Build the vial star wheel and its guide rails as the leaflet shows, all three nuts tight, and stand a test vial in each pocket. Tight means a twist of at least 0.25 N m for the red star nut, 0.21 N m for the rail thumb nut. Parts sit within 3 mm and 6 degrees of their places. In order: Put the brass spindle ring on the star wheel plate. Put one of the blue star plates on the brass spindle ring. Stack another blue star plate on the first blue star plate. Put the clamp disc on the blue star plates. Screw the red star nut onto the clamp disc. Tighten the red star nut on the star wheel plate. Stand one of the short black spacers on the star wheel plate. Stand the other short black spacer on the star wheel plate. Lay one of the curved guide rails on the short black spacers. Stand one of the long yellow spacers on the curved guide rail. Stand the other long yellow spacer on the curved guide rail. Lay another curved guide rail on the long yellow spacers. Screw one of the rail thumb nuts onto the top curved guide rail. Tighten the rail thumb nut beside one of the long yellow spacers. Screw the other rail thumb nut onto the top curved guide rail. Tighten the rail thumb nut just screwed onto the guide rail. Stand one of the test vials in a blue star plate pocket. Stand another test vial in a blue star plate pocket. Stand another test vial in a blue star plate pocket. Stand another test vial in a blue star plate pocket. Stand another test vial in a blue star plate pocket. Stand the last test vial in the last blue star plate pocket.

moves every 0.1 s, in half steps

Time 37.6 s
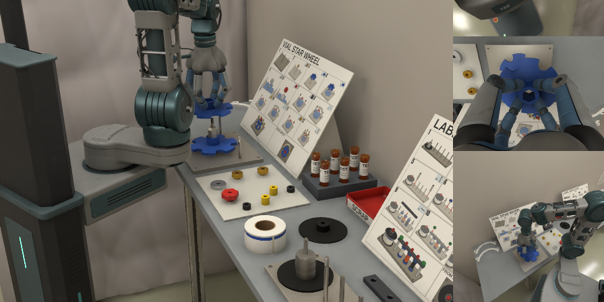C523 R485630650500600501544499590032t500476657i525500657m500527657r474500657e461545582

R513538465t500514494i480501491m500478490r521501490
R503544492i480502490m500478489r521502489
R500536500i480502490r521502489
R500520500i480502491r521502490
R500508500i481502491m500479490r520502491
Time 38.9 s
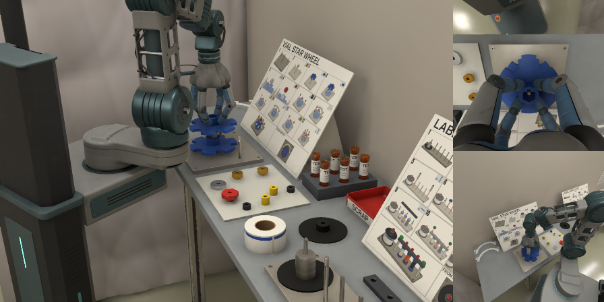C523 R487639643500600500544500590032t500476657i525500657m500527657r474500657e461544582

R498506500i481502491r520502490
R500508500i481502491r520502490
R500512500i481503491r520503490
R500512498i481503491r520503491
R500512500i481503491r520503491
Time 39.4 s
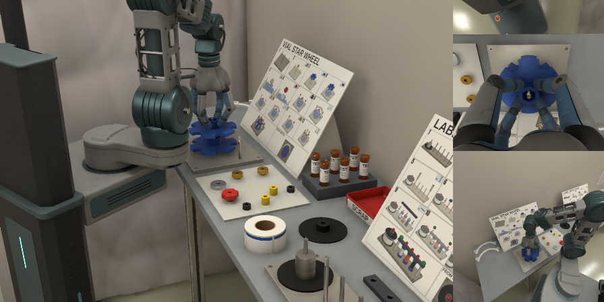C523 R487642643500600500544500590032t500476657i525500657m500527657r474500657e461544583

R500510500i481503491r520503490
R500510500i481503491r520503490
R500510500i481503491r520503490
R500512500i481503491r520503490
R500512500i481503491r520503490
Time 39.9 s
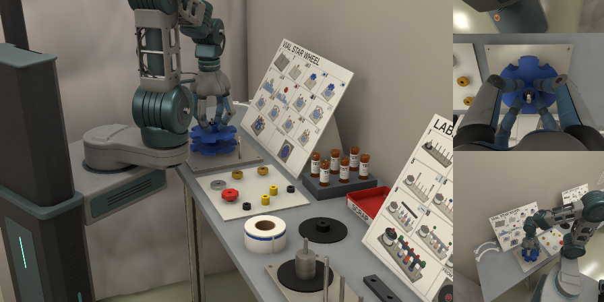C523 R487645643500600500544500590032t500476657i525500657m500527657r474500657e462544585

R500512500i481503491r520503490
R500508500i481503491r520503490
Ri481503491r520503490
Ri481503491r520503490
Ri481503491r520503490
Ri481503491r520503491
Rt500509496i487502494m500486494r513502494
Rt500502499i497501499m500497499r503501499
Rt500498500i502500500m500502500r498500500
Rt500496500i504500500m500504500r497500500
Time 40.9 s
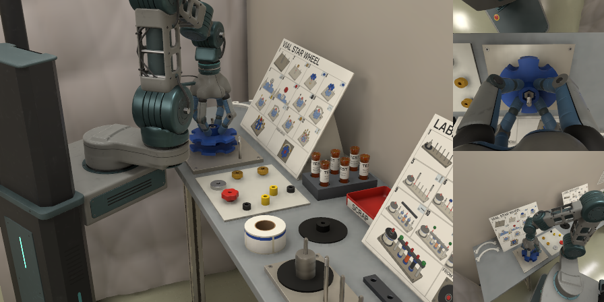C523 R487647643500600500544500590036t500474657i527500657m500529658r472500657e462544586

Rt500493500i506500500m500506500r494500500
Rt500491500i508500500m500508500r492500500
Rt500494500i506500500m500504500r495500500
Ri503500500
hold
R500496500
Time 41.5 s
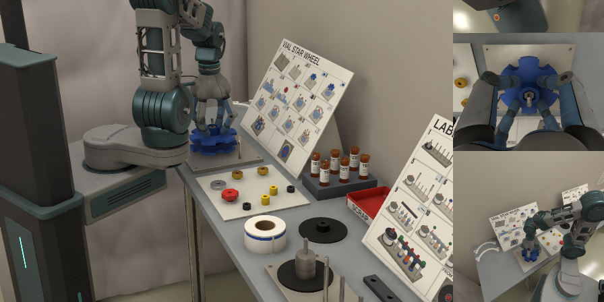C523 R487647643500600500544500590051t500466657i535500657m500535658r466500657e462545586

R500490500
R500474500
R503460494
R508450479
R514452460500498500500
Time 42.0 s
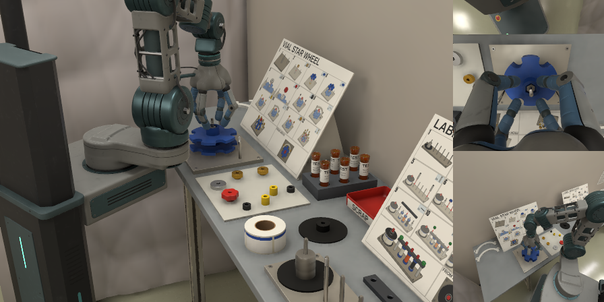C523 R488639641500600500544499590050t500466657i535500657m500535658r466500657e460545581

R522468436500496500500
R522490414498494500500
R516518396498492500500
R508540389498492500500
R501552385500492500500e450496465
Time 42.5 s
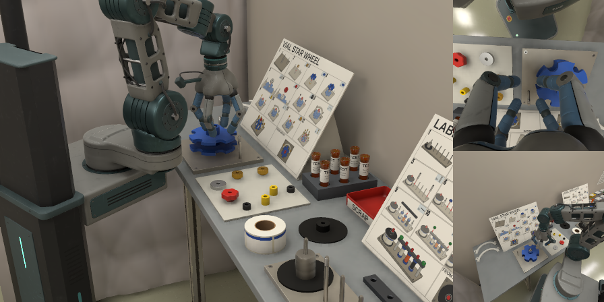C523 R492638621500600500540500592050t500466657i535500657m500535658r466500657e449546567

R497554386500492500500e453494474
R497552384500494500500
R498546392498496500500
R500534420498498498500
R501524450
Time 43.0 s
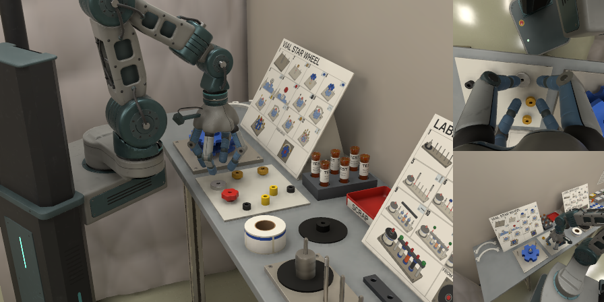C523 R492651591500600501534499594050t500466657i535500657m500535658r466500657e439545564

R502516476e497502506
R501510494e499504508
Re499504506
hold
R500500500
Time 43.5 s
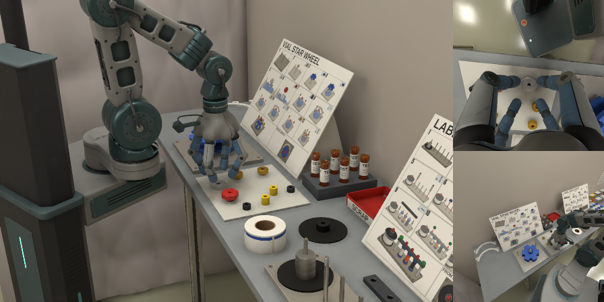C523 R492654588500600500534500594050t500466657i535500657m500535658r466500657e439545564

hold
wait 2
R498502500
R496506500
R496510500
R498512500
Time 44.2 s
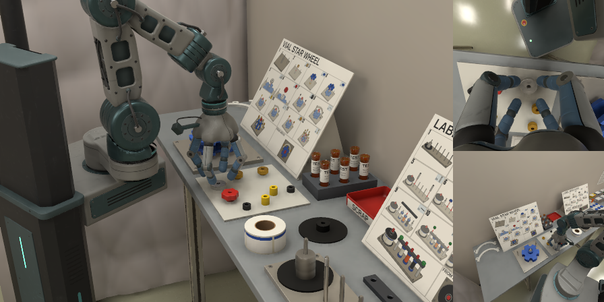C523 R491655588500600500534500594050t500466657i535500657m500535658r466500657e440545564

R500512500
R500512500
R500510500
R500510500
R500512500
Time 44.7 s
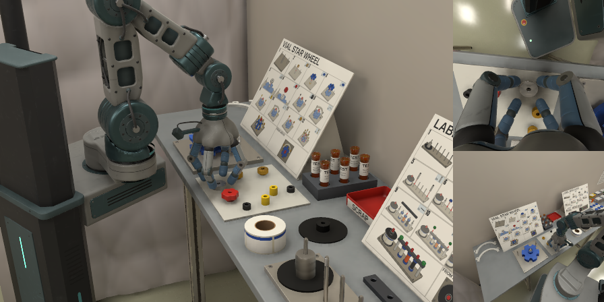C523 R491658588500600500534500594050t500466657i535500657m500535658r466500657e442545565

R500510500
R500506500
hold
hold
Rt500503500i497500500m500496500r503500500
Rt500511500i489500500m500488500r512500500
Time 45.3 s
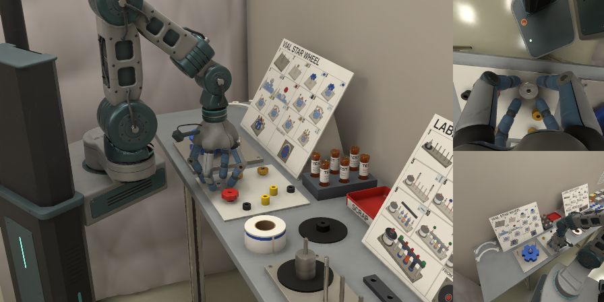C523 R491660588500600500534500594049t500466657i534500657m500534658r466500657e444545566

Ri489500500m500488500
Rt500511500i488500500m500488500r512500500
Rt500503500i497500500m500498499r502500500
Rt500501499i497500498m500495497r503500498
Rt500501498i496500497m500494496r505500497
